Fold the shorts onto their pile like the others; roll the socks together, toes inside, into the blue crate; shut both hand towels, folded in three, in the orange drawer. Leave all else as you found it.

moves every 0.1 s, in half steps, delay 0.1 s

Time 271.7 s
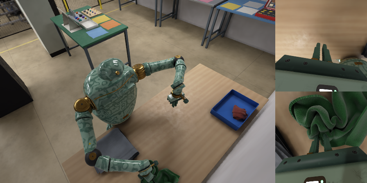C549 R494790312500600500567500426016e425718323 L556737417500600500408500461009e570690488

R500500500500502500495
R501500498
hold
hold
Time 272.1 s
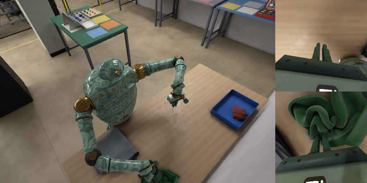C549 R495790312500600500566500425011e425718323 L556737417500600500408500461009e570690488

R500500500500500500497
hold
R501500498500500500495
hold
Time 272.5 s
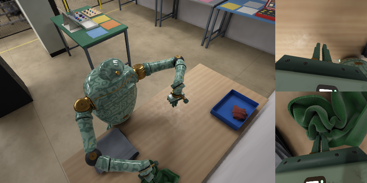C549 R495790312500600500567500425006e425718324 L556737417500600500408500461009e570690488

hold
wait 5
R500496500
R500490500
R497480500
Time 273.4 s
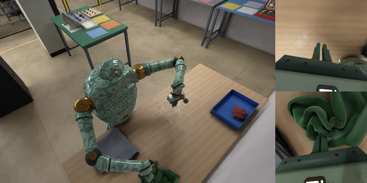C549 R495789312500600500567500426003e426718324 L556737417500600500408500461009e570690488

R496472502
R498466503
R499462502
R499460502
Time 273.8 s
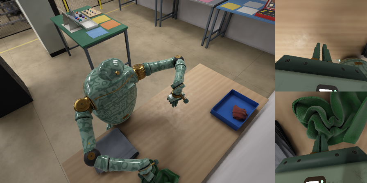C549 R494784312500600500567500426003e424715322 L556737417500600500408500461009e570690488

R498458503e497470493
R498458503
R498460503
R498462503
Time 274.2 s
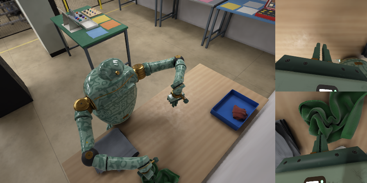C549 R494775313501600500567499426003e423709321 L556737417500600500408500461009e570690488

R499460502
R498464503
R498470503
R499476502
